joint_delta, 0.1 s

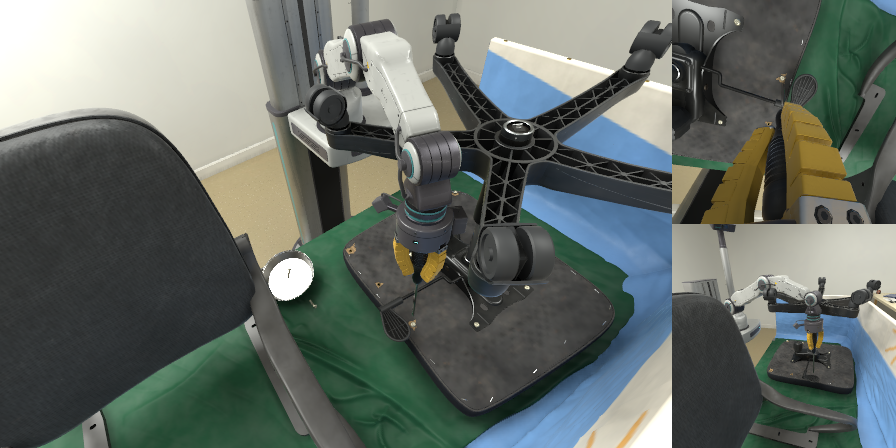R joints 20 58 50 67 -50, 609 -204 1023, 7 -3 -100, 49 -87 6, 16. Torso joints 574. Camera 837 -494 1549, -59 33 -74, 56 82 -9

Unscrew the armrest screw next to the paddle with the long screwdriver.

R502505501493759488
